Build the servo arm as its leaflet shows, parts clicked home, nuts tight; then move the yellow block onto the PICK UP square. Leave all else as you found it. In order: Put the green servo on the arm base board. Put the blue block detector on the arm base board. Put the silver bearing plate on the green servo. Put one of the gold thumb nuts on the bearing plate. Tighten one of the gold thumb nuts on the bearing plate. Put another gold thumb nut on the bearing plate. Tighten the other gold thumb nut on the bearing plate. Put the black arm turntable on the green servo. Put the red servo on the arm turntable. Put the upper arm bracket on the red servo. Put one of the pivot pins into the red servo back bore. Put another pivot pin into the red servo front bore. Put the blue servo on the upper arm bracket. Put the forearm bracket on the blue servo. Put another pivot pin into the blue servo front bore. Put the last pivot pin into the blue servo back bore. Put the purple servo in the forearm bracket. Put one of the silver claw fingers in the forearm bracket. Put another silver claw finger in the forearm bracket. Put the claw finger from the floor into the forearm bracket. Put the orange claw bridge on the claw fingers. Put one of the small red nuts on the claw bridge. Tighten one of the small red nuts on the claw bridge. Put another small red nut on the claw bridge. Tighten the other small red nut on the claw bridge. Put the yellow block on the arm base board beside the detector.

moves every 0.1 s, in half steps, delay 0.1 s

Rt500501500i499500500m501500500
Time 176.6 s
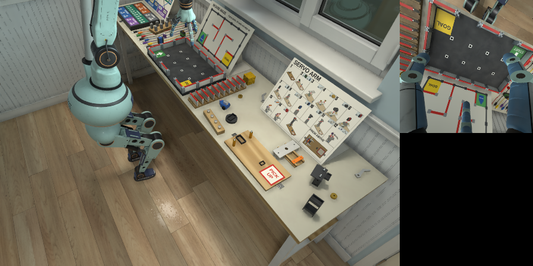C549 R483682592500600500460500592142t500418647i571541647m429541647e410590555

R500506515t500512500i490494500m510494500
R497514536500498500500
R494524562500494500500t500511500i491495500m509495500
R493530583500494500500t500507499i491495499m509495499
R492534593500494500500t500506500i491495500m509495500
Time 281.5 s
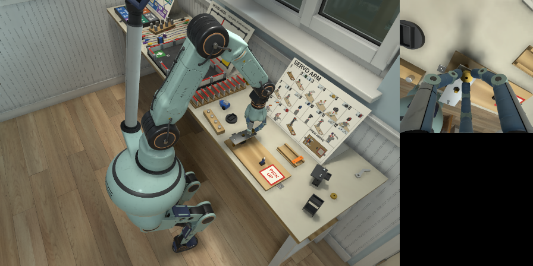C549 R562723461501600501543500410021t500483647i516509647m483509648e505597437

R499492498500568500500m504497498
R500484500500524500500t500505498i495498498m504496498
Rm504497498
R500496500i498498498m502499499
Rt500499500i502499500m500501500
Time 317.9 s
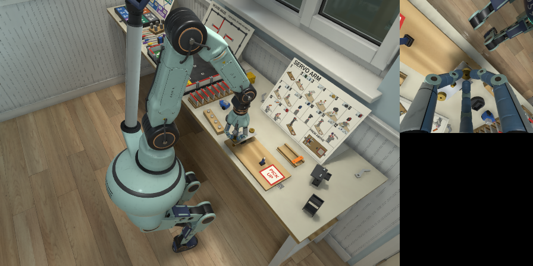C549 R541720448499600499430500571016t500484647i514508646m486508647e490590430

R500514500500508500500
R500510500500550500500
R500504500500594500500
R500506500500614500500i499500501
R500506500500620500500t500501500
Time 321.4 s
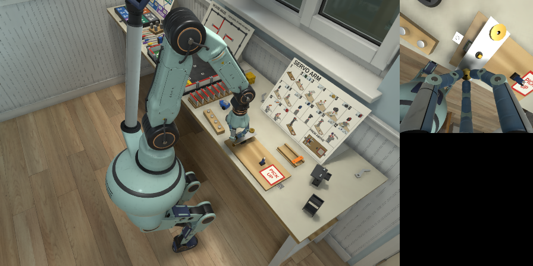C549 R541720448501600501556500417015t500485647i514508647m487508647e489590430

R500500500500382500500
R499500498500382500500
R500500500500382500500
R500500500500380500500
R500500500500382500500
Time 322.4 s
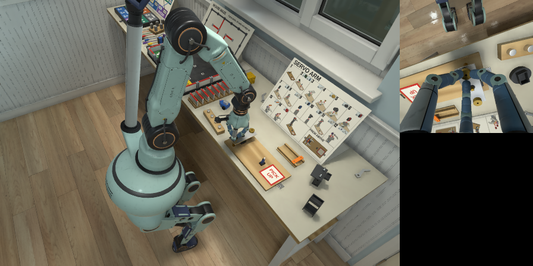C549 R541720448499600500520500598015t500485647i514508647m487508647e489590430

R500500500500382500500
R500500500500390500500
R500500500500432500500
R500500500500476500500
hold
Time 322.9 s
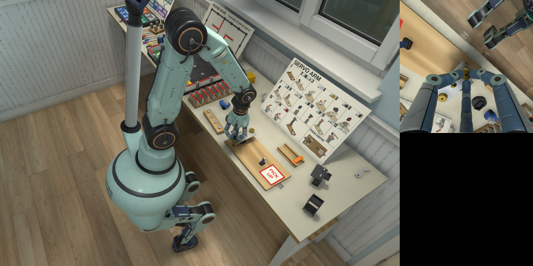C549 R541720448499600499434500575015t500485647i514508647m487508647e490590430

hold
R500508500500500500500
R500514500500508500500
R501510502500550500500
R500506500500594500500t500499500
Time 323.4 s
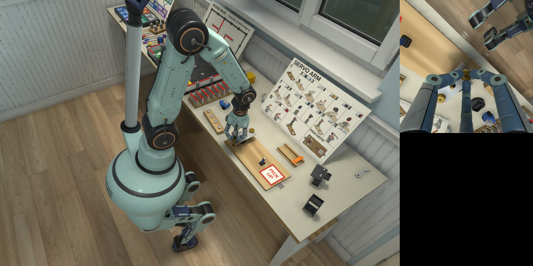C549 R541722448499600499432500573015t500485647i514508647m487508646e491590430

R500506500500614500500
R500506500500620500500i499500500m498499501
R500506500500620500500
R500506500500620500500i499501500m497499501
R500506500501622502500
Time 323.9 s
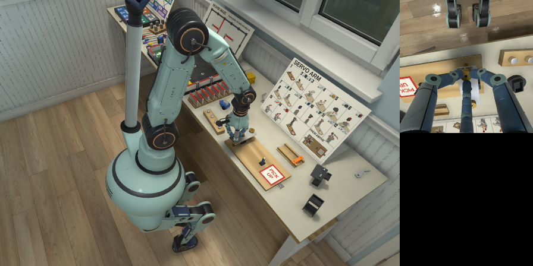C549 R541722448500600500525500597015t500484646i514507647m488508646e491590430

R498504499501620502500i499501500
R498504499500618500500
R498506501500620500500
R498506501501622502500m497499501
R500504500501620502500
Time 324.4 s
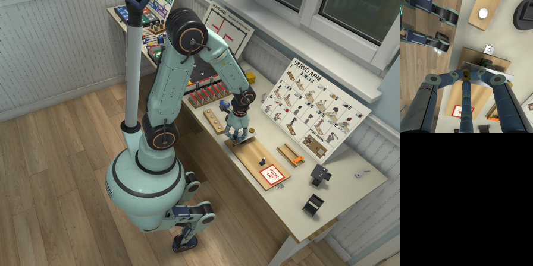C549 R541722448500600501595499531016t500484646i513508647m487508646e490590430

R500504500500620500500i500499500
R498506501500620500500
R498506501500620500500
R498504501500620500500
R498504501500620500500
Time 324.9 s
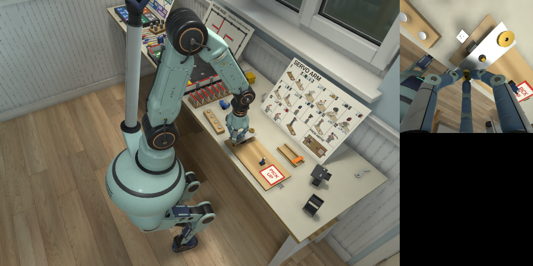C549 R541722448501600501561500421016t500484646i513508647m486508646e490590430

R498504501500620500500i500499500
R499504502500620500500m498498502
R501504502500620500500i500499500
R500504500500620500500
R500504500500612500500
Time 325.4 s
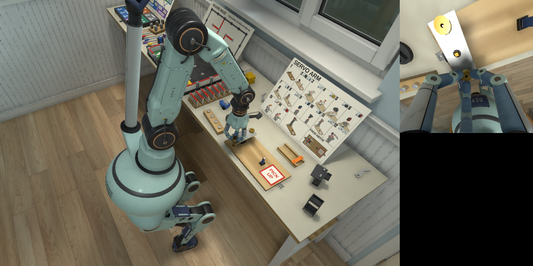C549 R541722448501600500465500406017t500484646i514508647m485509647e490590430

R500496500500572500500i498500500m502498499
R500490500500518500500
R498492501500460500500m503499498
R498498501500414500500i500501500m502501499
R500500500500396500500
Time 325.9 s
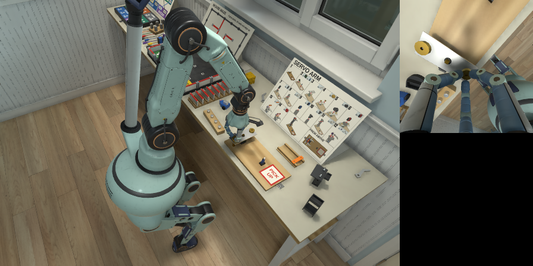C549 R541720448501600499424500435016t500484647i513507647m485506648e489590430

R500500500500392500500
R500500500500390500500
R500500500500392500500
R500500500500392500500
R500500500500392500500
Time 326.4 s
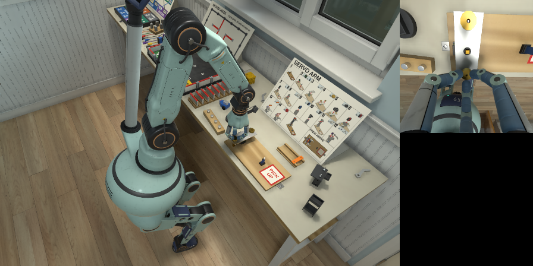C549 R541721448501600500505500400016t500484647i514508647m487508647e489590430

R500500500500392500500
R500500500500392500500
R500500500501392502500
R500500500501392502500
R502500499500392500500
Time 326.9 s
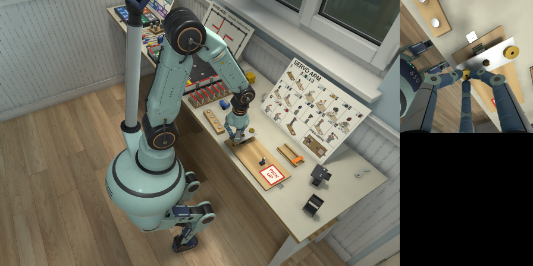C549 R541720448500600501592500461016t500484647i514508647m487508647e489590430

R502500499500392500500
R500500500500390500500
R500500500502392499500
R500500500502392499500
R500500500500390500500
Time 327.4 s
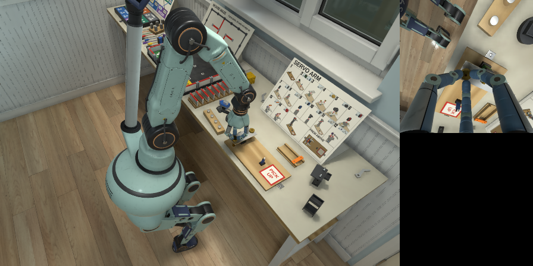C549 R541720448499600501581500559016t500484647i514508647m487508647e489590430

R500500500500392500500
R500500500500392500500
R500500500500392500500
R500500500500398500500
R500500500500438500500
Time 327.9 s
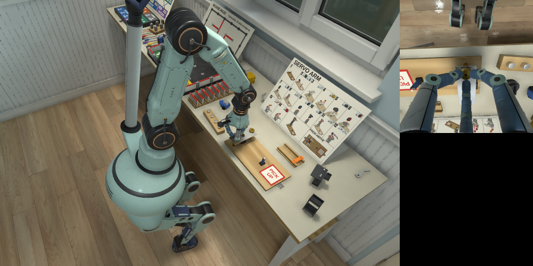C549 R541720448499600500491500600016t500484647i514508647m487508647e490590430

R500500500500478500500
hold
hold
R500510500
R500518500500508500500
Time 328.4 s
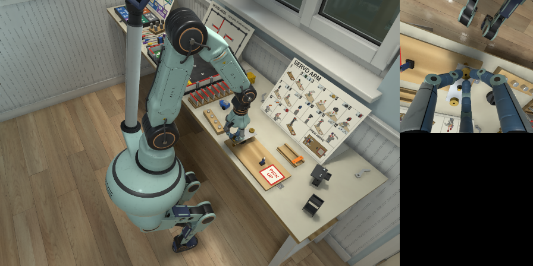C549 R541720448499600500464500593016t500484647i514508647m487508647e490590430

R500514500500550500500
R500510500500594500500
R500508500500616500500m499500500
R500508500498618501500
R500508500498618501500m498499500
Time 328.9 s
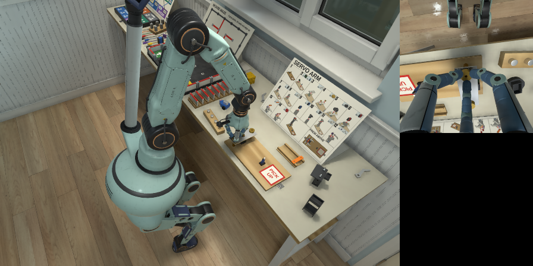C549 R541722448499600501521500598016t500484646i515507647m488508646e491590430

R498508501500620500500
R498508501500620500500t500501500i498501500
R500508500500620500500m498498501
R500506500500620500500
R498506501500620500500i497501499m497496501
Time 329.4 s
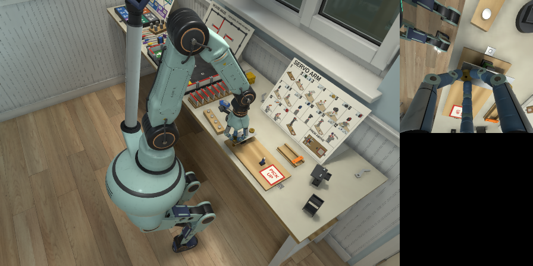C549 R541722448500600500597500524018t500483647i515508647m487510646e491590430

R498506501500620500500t500503500
R500504500500620500500t500504499m500495500
R500502500500622500500i495501499
R500500500500612500500m503495498
R502492499499568498500t500504498i494500498m504497498
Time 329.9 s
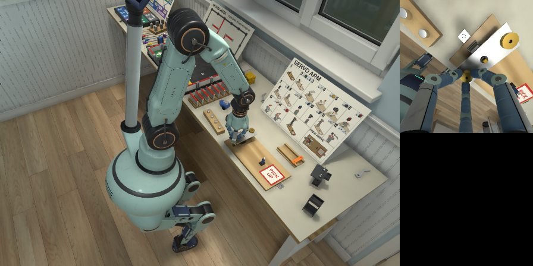C549 R541723448500600500572500431021t500483648i516509647m483508648e491590430

R499486498t500504498i494500498
R498488499i494500498m505496498
R500496500i498499499m504498498
Rt500499501i502499501m501502500
Rt500498501
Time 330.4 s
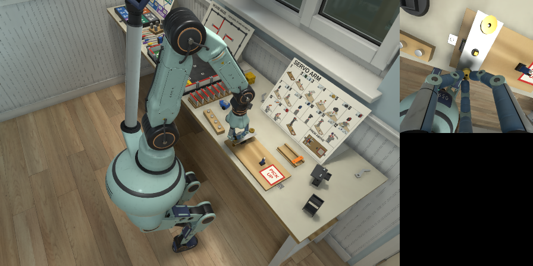C549 R541721448501600500538500408012t500487646i511509646m486505646e489590430

R500500500500498500500t500492501i507502501m494505501
R500500500500484500500t500490500i509504500m492506500
R500500500500466500500i508504500
R500500500501446502500m495503500
R500500500501432502500
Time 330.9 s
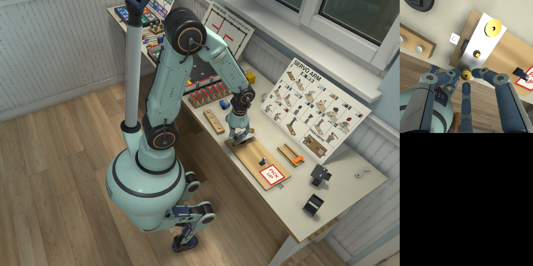C549 R541721448501600500550499413028t500477647i519511646m481511646e489590430

R500500500500428500500
R500500500502430499500
R500500500502444499500
R500502500500462500500
R500512500500480500500
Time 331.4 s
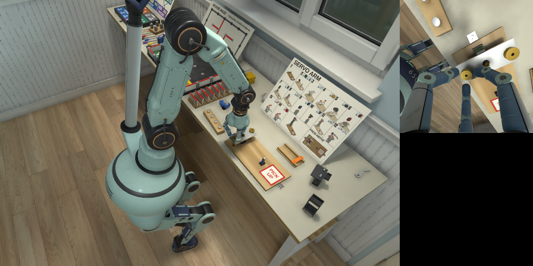C549 R541721448500600501591500458033t500476646i521512647m479512646e489590430

R500520500
R500516500
hold
hold
hold
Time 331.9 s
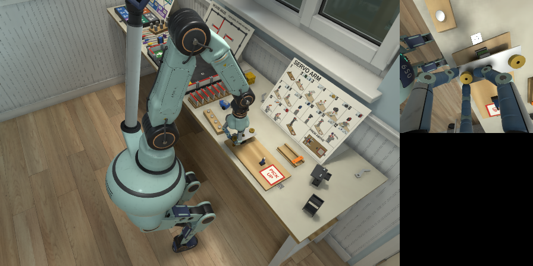C549 R541724448500600501594500466033t500476646i521512647m479512646e492591431

hold
R499500498t500511500i490495500m510495500
R499498498500502500500t500505498i493496497m506497497
R500498500500514500500t500513494i483490491m516491492
R500500500500530500500t500518490i476486484m523487485
R500500500500550500500t500515494i481489489m518489490
R500498500500566500500t500513495m516489491
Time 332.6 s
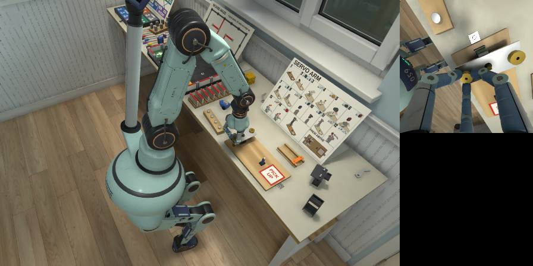C549 R541724448500600501591500459019t500483645i516509645m485509645e492591431

R500498500500578500500i481491490m514487491
R500498500498588501500t500515492i477491487m515484489
R501498502498592501500t500518491i473491485m516482488
R501498502500590500500t500520489i471490482m518480485
R502498499500582500500i471491483m518479485
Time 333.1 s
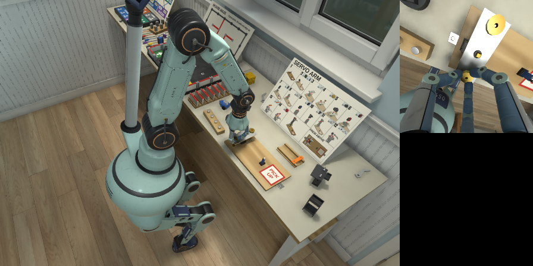C549 R541724448500600500544500410018t500483645i517506645m489512644e492591431

R502498499499570498500m517477485
R502498499499552498500i470493483m515477485
R502498499500538500500
R502498499500522500500i469495482m514475485
Rt500515492i476493487m514482489
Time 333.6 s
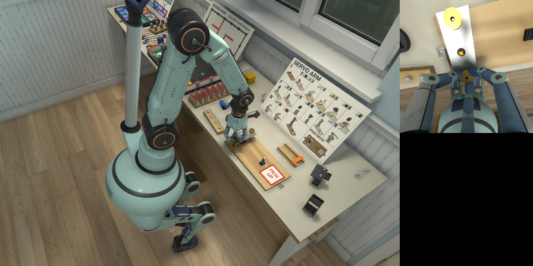C549 R541724448501600500480500402018t500483645i518504646m490512645e492591431

Rt500505498i492499497m505493497
Rt500499500i501501500m501503500
Rt500497500i503503500m499504500
Rt500496500i504503500m499504500
Rm500504499
